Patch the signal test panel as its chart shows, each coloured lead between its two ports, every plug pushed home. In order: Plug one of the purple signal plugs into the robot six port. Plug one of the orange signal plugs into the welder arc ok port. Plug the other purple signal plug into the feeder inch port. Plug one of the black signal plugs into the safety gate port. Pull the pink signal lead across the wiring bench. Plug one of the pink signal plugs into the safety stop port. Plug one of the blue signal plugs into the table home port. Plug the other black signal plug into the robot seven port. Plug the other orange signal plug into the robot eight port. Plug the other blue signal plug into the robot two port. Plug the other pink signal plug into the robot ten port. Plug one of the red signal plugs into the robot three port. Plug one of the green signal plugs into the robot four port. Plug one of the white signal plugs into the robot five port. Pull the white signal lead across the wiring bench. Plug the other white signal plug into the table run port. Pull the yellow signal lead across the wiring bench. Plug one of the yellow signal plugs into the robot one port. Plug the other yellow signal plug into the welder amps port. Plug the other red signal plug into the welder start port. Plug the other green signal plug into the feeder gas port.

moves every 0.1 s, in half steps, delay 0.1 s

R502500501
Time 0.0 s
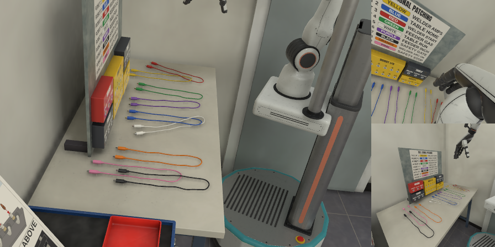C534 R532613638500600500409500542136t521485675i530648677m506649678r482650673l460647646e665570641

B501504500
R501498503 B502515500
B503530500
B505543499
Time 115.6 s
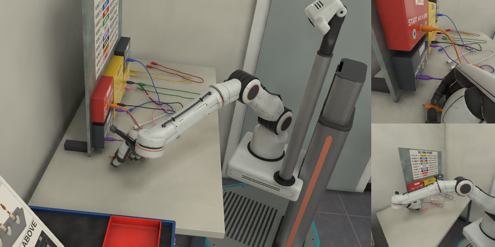C534 R460728527447584510519500598000t525551654i526579656m510562592r486558582l470558574e568658554

R510410516494498499500t500506498i501494498m500502498r500502498l500501498
R508400524491498500500t500507497i501494497
R508396529489498499500t501509496i502492496r500502499
R510400534489498499500t501508497i501493497m500501499
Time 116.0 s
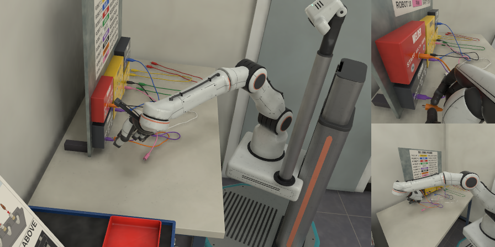C534 R462708530446584504517506598000t524551655i526579656m510564589r486560580l469559572e573649559

R508408553488498501500t501509496i501492496
R510418571488498501500t501507497i501493497
R511438588488498501500i501494497
R511456597489496499500t501508496i502492496
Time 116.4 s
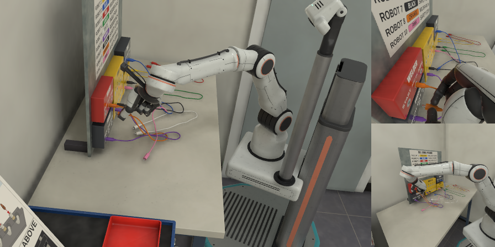C534 R464689542446584495515515598000t525551655i526579656m510565588r486561579l469559572e580640570

R511470605491498500500t501510495i502491495
R512482608491498500500t501511494i502490494
R510494607491498500500t501513494i502488494
R509500609491500500500t501514493i502487493
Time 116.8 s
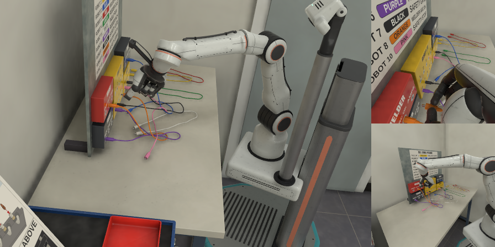C534 R466684565446583487512523597000t525551654i526579656m510565588r486561579l469559572e591631584

R511506610491500500500
R512514608491498500500t501515493i503486493
R509530605491498500500
R510546594489500499500
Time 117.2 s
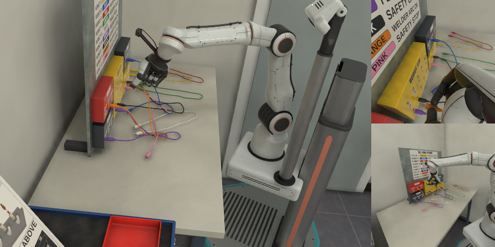C534 R468687588446582479510531595000t525551655i527578657m510565588r486561579l469559572e602627594

R508568575489500499500
R504584555491498500500
R495588538494498499500
R489584528494500499500
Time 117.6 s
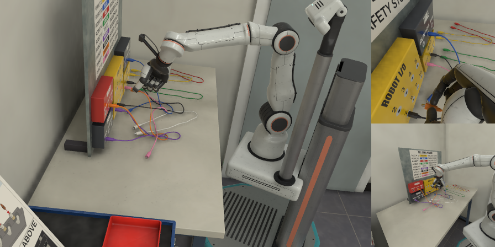C534 R468702602447580471508539592000t525551655i528578657m510565588r486561579l469559572e606626598

R482564514
R482544505
R489520499
R497506501
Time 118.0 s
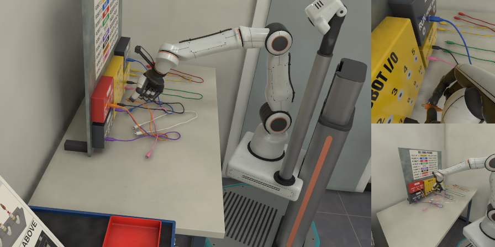C534 R464715605447579469509541591000t525551655i528578657m510565588r486561579l469559572e600627598

R502498501t501513493i501487492
Rt500509496i500491495r499501499
Rt500507497i501493497
hold
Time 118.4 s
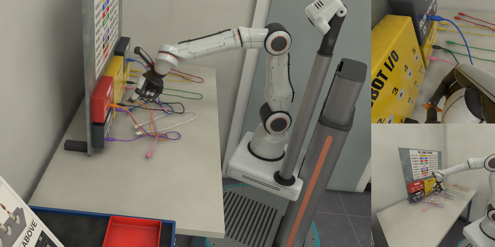C534 R464715605447579470509540591000t525551655i526578657m510565588r486561579l469559572e599627598

hold
R492498503499496502500i501493496
R484498506501492503500
R482498505501492503500
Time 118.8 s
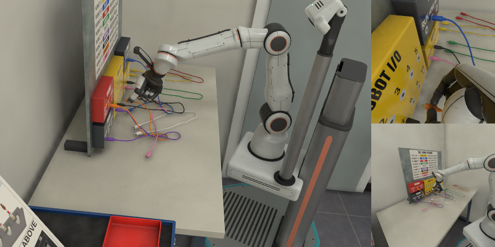C534 R463715605447579469507540591000t525551655i527578657m510565588r485562579l469559572e599627598

R481498502499496502500
R483498503
R488498503
R490498502
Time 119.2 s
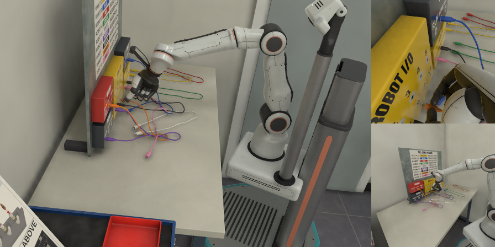C534 R458715605448579467504540591000t525551655i527578657m510565588r485562579l469559572e595628598

R492498503
Rt501508496
R498496499t501509496i501491495
Rt502511495i502490494
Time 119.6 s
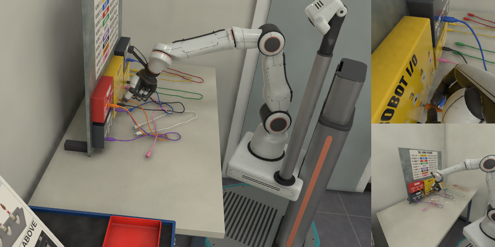C534 R457715606448579467504541591000t525551655i526579657m510565588r485562579l469559572e594629598

Rt501512494i502488493
Rt502514493i503487492
Rt502518491i503483490m500499501l500500501
Rt503523488i504479486
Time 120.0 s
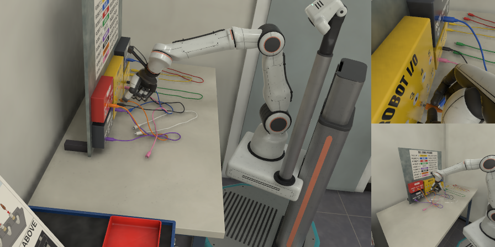C534 R457715606448579467504541591000t525552655i527579657m510565588r485562579l469559572e594629598

Ri500477485
R498494495t505522487l501500500
R499496497i502476484
R496496498t507521489i504478486m500501499
